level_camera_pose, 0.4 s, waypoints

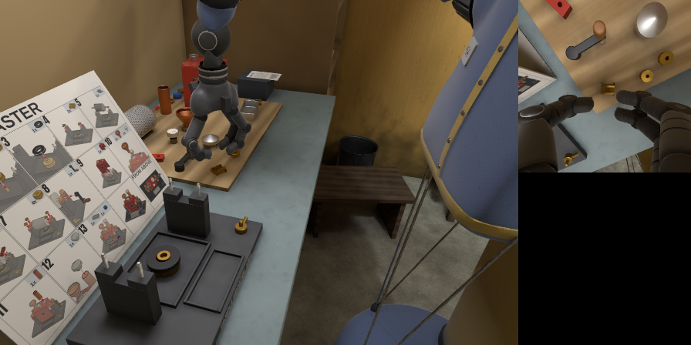R -87 424 729, 1 100 0, 76 -1 65, 32, tips 0 -28 159, 15 26 160, -15 27 160. Camera 1293, 1 55 84, 100 -3 0
R478606432501600500576499565032t500500500i500500500m500500500

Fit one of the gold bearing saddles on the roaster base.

R479612435501600500573499568031i500500501
